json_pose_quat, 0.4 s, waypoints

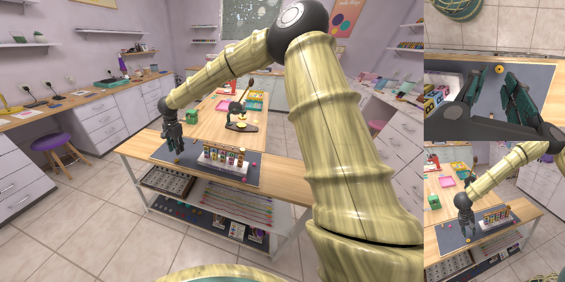R 739 44 112, -1 -1 -100, 71 70 -1, 38. Base. Head -12 36. Camera 136 -18 578, 79 -17 -59, -21 -98 0
{"arm": {"position": [0.739, 0.044, 0.112], "rotation": [0.003, -0.386, -0.923, 0.006], "gripper": 0.038}, "base": [0.000, 0.000, 0.000], "head": [-0.209, 0.627]}

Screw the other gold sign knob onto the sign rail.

{"arm": {"position": [0.744, 0.057, 0.072], "rotation": [0.001, -0.349, -0.937, 0.002]}}
